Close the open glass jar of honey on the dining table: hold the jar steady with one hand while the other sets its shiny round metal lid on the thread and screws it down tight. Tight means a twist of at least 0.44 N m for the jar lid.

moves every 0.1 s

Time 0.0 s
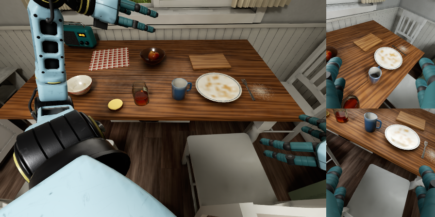C549 R576584298477563574589483542111t519434631i519566631m481566631r481434631e597581184 L479539372570547554567485427112t519566631i519434631m481434631r481566631e412582317

R499501497 L499501497
L498501498
L496508499500501500500
L492519501500501501500
L488531502500501503500
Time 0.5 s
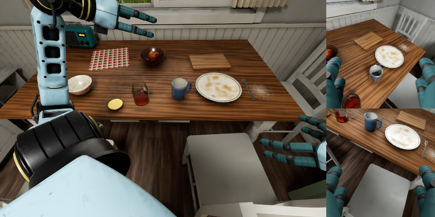C549 R576584298477563574589483542111t519434631i519566631m481566631r481434631e597581184 L478543373570547554566485427112t519566631i519434631m481434631r481566631e413585315

L483543504500501504500
L479553505500501504500
R499500498 L477560506500501505500
L476563506500502505500
L476564507500501506500
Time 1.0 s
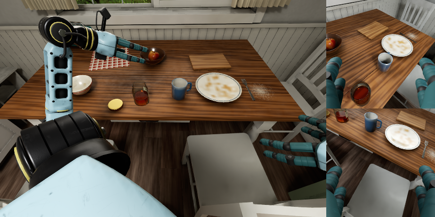C549 R576584298477563574589483542111t519434631i519566631m481566631r481434631e597581184 L469566376568551553566490425112t519566631i519434631m481434631r481566631e415599302

L476565506500501506500
L477566505500501506500
L479566503500502506500
L480566503500502506500
L480567502500501506500
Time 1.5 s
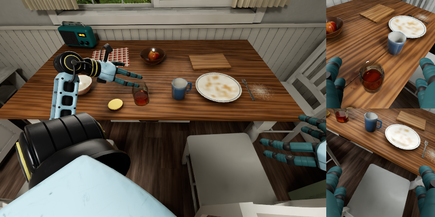C549 R576584298477563574589483542111t519434631i519566631m481566631r481434631e597581185 L460594379564557552565496424112t519566631i519434631m481434631r481566631e416607286

L481563501499501505500
L483558501499501505500e506505494
L487546500500501504500
L490534500500500503500
L494521499500500502500
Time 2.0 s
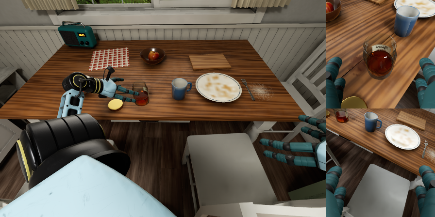C549 R576584298477563574589483542111t519434631i519566631m481566631r481434631e597581184 L455614380562560551564500423112t519566631i519434631m481434631r481566631e417609277

hold
hold
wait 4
L499501498
L499501497
hold
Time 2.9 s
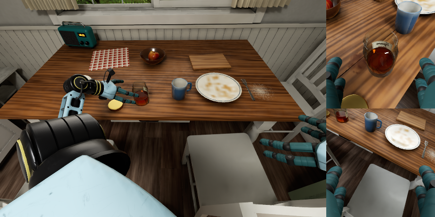C549 R576584298477563574589483542111t519434631i519566631m481566631r481434631e597581184 L454617380561561551564501423112t519566631i519434631m481434631r481566631e417609276

L499500498
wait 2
Lt500499500i500501500m500501500r500499500
L501503500t500495500i500505500m500505500r500495500
L504506502
L509510506t500495500i500505500m500505500r500495500
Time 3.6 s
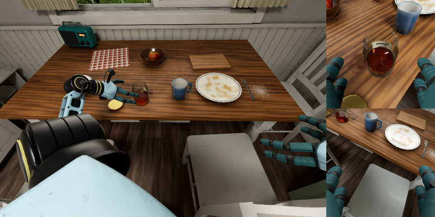C549 R576584298477563574589483542111t519434631i519566631m481566631r481434631e597581185 L455617380561561551564501423108t519562631i519438631m481438631r481562631e417609277

L514513510t500495500i500505500m500505500r500495500
L518517514t500495500i500505500m500505500r500495500
L521521516t500495500i500504500m500504500r500496500
L521520516t500496500i500504500m500504500r500496500
L518518513t500496500i500504500m500504500r500496500e515504527
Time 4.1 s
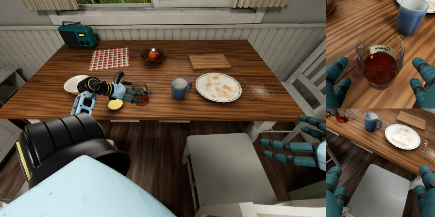C549 R576584298477563574589483542111t519434631i519566631m481566631r481434631e597581184 L462624387561561550564500423094t519555631i519444631m481444631r481556631e420610281

L514513509t500496500i500504500m500504500r500496500
L509510506t500496500i500504500m500504500r500496500
Lt500495500i500504500m500504500r500496500
Lt500495500i500504500m500504500r500496500
Lt500495500i500504500m500504500r500496500
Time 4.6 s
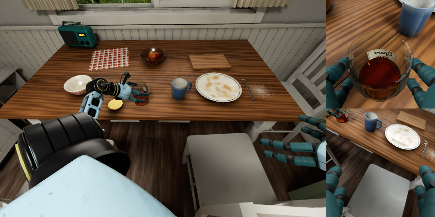C549 R576584298477563574589483542111t519434631i519566631m481566631r481434631e597581184 L466628390561561551564501423084t519549631i519449631m481449631r481551631e422611284

Lt500495500i500504500m500504500r500496500
Lt500495500i500504500m500504500r500496500
Lt500495500i500500499m500504500r500496500
Lt500501500i500499500m500505500r500495500
Lt500501500
Lm500499500r500495500
Lm500499500r500495500
L500499498t500499500i500502500m500502500r500499500
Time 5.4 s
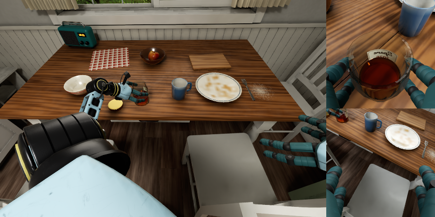C549 R576584298477563574589483542111t519434631i519566631m481566631r481434631e597581184 L466628390561561551564501423078t519545631i519451631m481454631r481543631e422611284

L500497499t500486499i500522500m500522498r500479498
L500491499t500472496i500543493m500542491r500460490
L501484498t500464491i500554484m500553481r500448480
L506474494m500552482
L512467489500502500500
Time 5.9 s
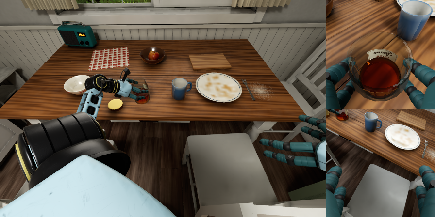C549 R576584298477563574589483542111t519434631i519566631m481566631r481434631e597581184 L467624389561561551564500423071t519541631i519455631m481458631r481540631e421611284

L522466484500504500500t500466492r500450481e504497520
L532468478500506500500
L542472473500508500500
L550474469500510499500
L553475466500511499500e512500524
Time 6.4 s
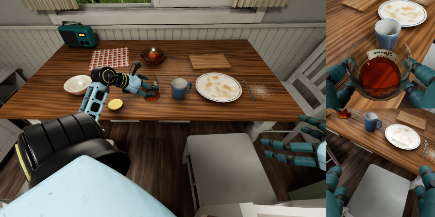C549 R576584298477563574589483542111t519434631i519566631m481566631r481434631e597581184 L483610379565562544556501417071t519541631i519455631m481458631r481540631e421610286

L555476465500511499500
R496499499502500501500 L555476465500511500500
R491497501504501502500 L555477464500511500500
R483495505507502504500 L555477464500511499500e521496538
R475493508509502506500 L554477464500511499500e525496540
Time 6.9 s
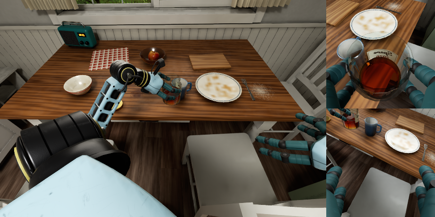C549 R574583299476559577590484541111t519434631i519566631m481566631r481434631e596582184 L505602367569563535544501410070t519541631i519455631m481458631r481540631e424610293

R467491512512502508500 L554476465500511499500e530494543
R463490515515503510500 L554476465500511500500e533491545
R465491515517503511500 L554476465500511499500e538490546
R473494512517504512500 L554476465500511500500e543489544
R489501507518504512500 L554476465500511499500e549488542
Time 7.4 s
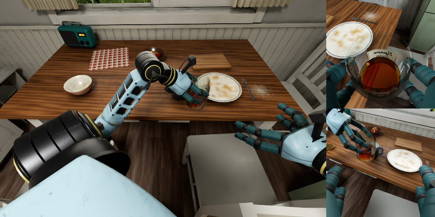C549 R561579306473539588593489534111t519434631i519566631m481566631r481434631e592590188 L528592352573563524530501405070t519541631i519455631m481458631r481540631e434608306

R504507502518503512500 L555476465500511500500e554486538
R519514497518503511500 L555476465500511500500e559485533
R530518494517503511500 L555475465500511500500e563484528
R535518492516504510500e496503482 L555475465500511499500e565483522
R534517493513504509500 L554476466500510499500e565482516
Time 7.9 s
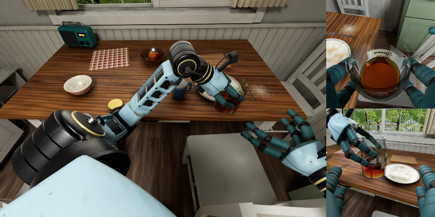C549 R570584306472509596596497528111t519434631i519566631m481566631r481434631e586596176 L554582337576564511514501401070t519541631i519455631m481458631r481540631e455603318

R527513494510504506500 L549477468500510499500e561481511
R519509496507503504500e494509507 L543480472500509500500e554481506
R510504497 L532484478500507499500
R503501498502502501500 L522488484500505499500
L512492490
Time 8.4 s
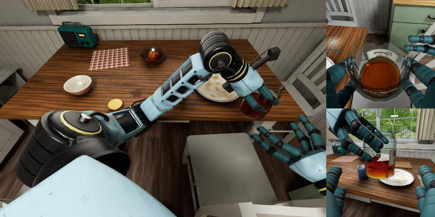C549 R577586305475500597597500525111t519434631i519566631m481566631r481434631e584597172 L568576328576565504505500400071t519541631i519455631m481458631r481540631e472597320

hold
hold
hold
hold
hold
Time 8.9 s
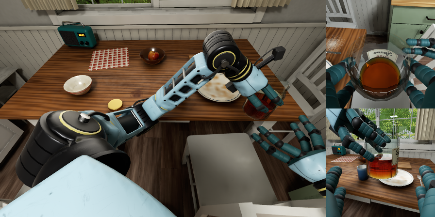C549 R577586305475499597597500525111t519434631i519566631m481566631r481434631e584597172 L570575326577564503504500400071t519541631i519455631m481458631r481540631e474597320

hold
R497499498 L497499499
hold
hold
hold
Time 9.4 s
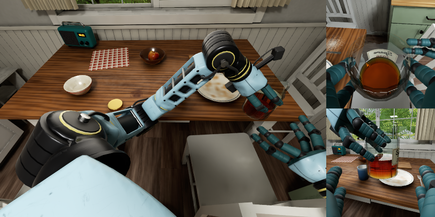C549 R576586305475499597597500525111t519434631i519566631m481566631r481434631e584597172 L570575327577564503504500400071t519541631i519455631m481458631r481540631e473597320

hold
R497500502t500505500i500495500m500495500r500505500 L498499498
R496500506
R494499512t500505500
R492499518t500504500i500496500m500496500r500504500
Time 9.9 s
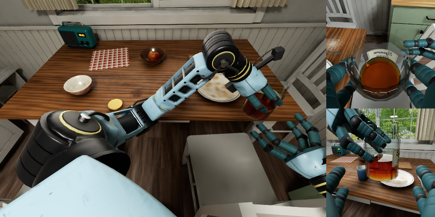C549 R576587307475499597597500525105t519439631i519561631m481561631r481439631e585597174 L570575327577564503504500400071t519541631i519455631m481458631r481540631e473597320

R491499525t500505500i500496500m500496500r500504500
R490499529i500496500m500496500r500504500
R489499531t500504500i500496500m500496500r500504500
R489499530t500504500i500496500m500496500r500504500
R490499526t500504500i500496500m500496500r500504500
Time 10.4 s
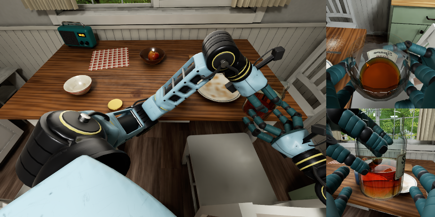C549 R573587320475499597597500525092t519446631i519555631m481555632r481445631e585598186 L570575326577564503504500400071t519541631i519455631m481458631r481540631e473597320

R491499521500500500500t500504500i500496500m500496500r500504500
R493498514t500504500i500496500m500496500r500504500e490505531
R494498507t500504500i500496500m500496500r500504500e491504525
Rt500504500i500496500m500496500r500504500e493503519
R496498499t500504500i500496500m500496500r500504500
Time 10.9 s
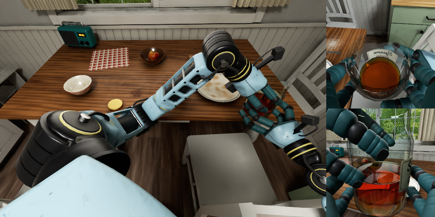C549 R572587326474499597597500526081t519452631i519549631m481549631r481450631e583599193 L570575326577564503504500400071t519541631i519455631m481458631r481540631e473597320

R497498498499501499500t500504500i500496500m500496500r500504500
Rt500499500i500496500m500496500r500504500
R497498498t500499500i500496500m500496500r500504500
Ri500501500m500496500r500499500
Rt500508500i500490500m500490500r500510500
